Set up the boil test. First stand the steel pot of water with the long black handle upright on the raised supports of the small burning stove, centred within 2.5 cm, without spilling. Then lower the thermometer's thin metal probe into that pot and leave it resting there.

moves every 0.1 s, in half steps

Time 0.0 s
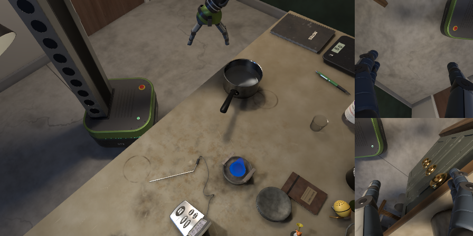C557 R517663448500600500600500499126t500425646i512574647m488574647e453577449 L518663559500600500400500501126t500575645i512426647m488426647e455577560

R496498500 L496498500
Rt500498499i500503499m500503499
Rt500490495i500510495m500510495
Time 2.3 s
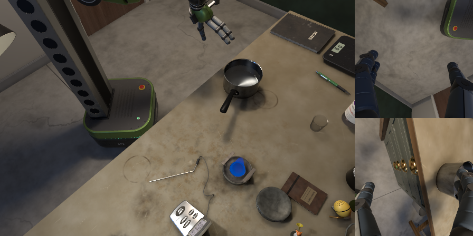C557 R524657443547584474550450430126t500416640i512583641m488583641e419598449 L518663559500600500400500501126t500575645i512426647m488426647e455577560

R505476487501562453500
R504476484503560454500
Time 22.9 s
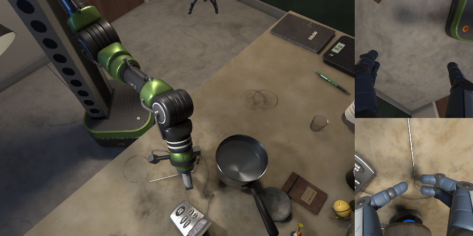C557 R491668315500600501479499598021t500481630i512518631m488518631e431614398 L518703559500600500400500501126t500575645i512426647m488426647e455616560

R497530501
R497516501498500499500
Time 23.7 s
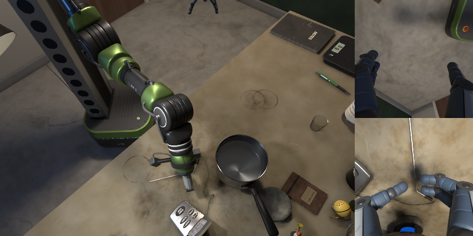C557 R491671315500600500478500598021t500481630i512518631m488518631e431615398 L518703559500600500400500501126t500575645i512426647m488426647e455616560

R499498502
hold
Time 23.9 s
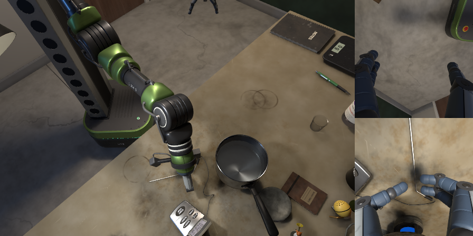C557 R491671315500600500478500598021t500481630i512518631m488518631e431615398 L518703559500600500400500501126t500575645i512426647m488426647e455616560

hold
hold
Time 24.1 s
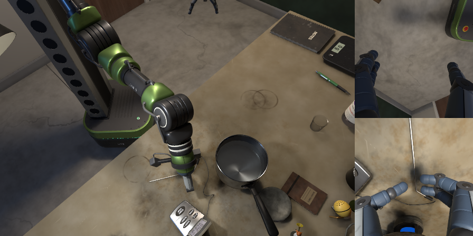C557 R491671315500600500478500598021t500481630i512518631m488518631e431615398 L518703559500600500400500501126t500575645i512426647m488426647e455616560

hold
R498502506
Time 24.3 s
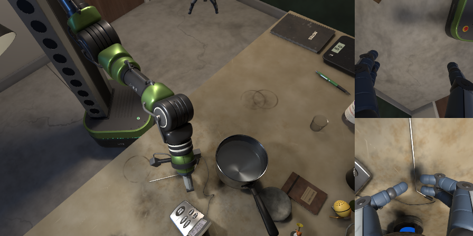C557 R491671315500600500478500598021t500481630i512518631m488518631e431615398 L518703559500600500400500501126t500575645i512426647m488426647e455616560

R497506507
R497508507
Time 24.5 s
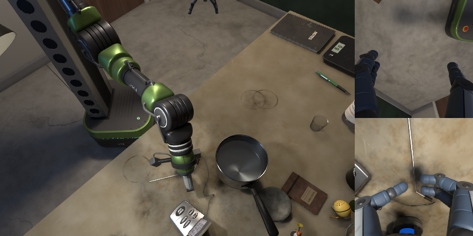C557 R491672315500600500478500598021t500481630i512518631m488518631e431615398 L518703559500600500400500501126t500575645i512426647m488426647e455616560

R496506505
R496506505
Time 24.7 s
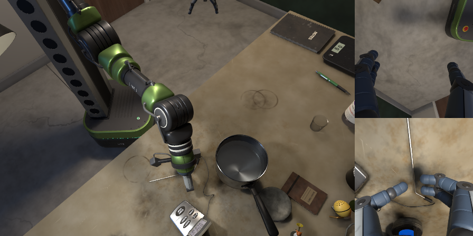C557 R491673315500600500478500598021t500481630i512518631m488518631e431615399 L518703559500600500400500501126t500575645i512426647m488426647e455616560

R497504503
R497504503
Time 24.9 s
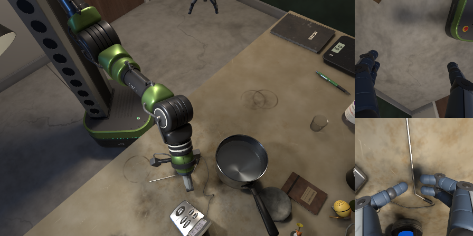C557 R491673316500600500478500598021t500481630i512518631m488518631e431616399 L518703559500600500400500501126t500575645i512426647m488426647e455616560

R499502502
R499504502
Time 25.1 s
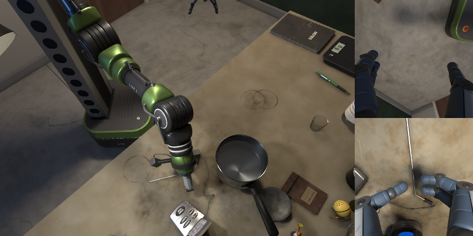C557 R491674316500600500478500598020t500481630i512518631m488518631e431616399 L518703559500600500400500501126t500575645i512426647m488426647e455616560

Rt500505500i500495500m500495500
R497502503t500505500
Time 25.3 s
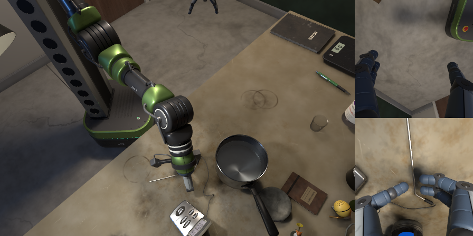C557 R491674315500600500478500598016t500483629i512516631m488516631e431615399 L518703559500600500400500501126t500575645i512426647m488426647e455616560

R497502503t500505500i500494499m500494499
Rt500505500i500494499m500494499
